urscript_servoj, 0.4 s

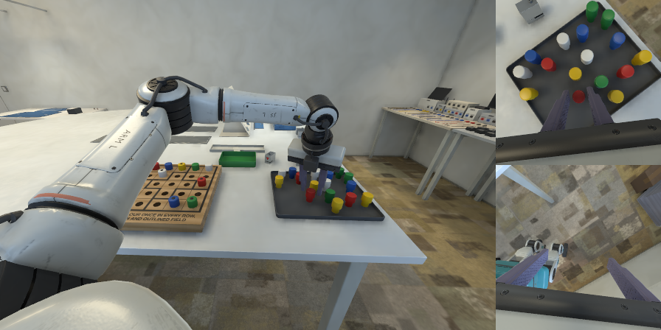R joints 2 139 25 95 -36 104 -158, 328 -339 275, 0 0 -100, 0 -100 0, 128. L joints 118 38 -116 85 -85 73 58, 605 252 51, 34 8 -94, 23 -97 0, 38. Torso joints 379. Base. Head 45 28. Camera 135 64 376, 63 62 -46, 70 -71 0
servoj([0.0433, 2.4304, 0.4297, 1.6551, -0.6348, 1.8191, -2.7506]) # right
rq_move(0) # right
servoj([2.0544, 0.6584, -2.0178, 1.4844, -1.4782, 1.2768, 1.0147]) # left
rq_move(180) # left
set_torso([0.379])
set_base([0.000, 0.000, 0.0000])
set_head([0.7792, 0.4833])

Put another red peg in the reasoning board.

servoj([2.0438, 0.6612, -2.0222, 1.4953, -1.4893, 1.2637, 1.0251]) # left
rq_move(221) # left
set_base([0.000, 0.000, 0.0001])
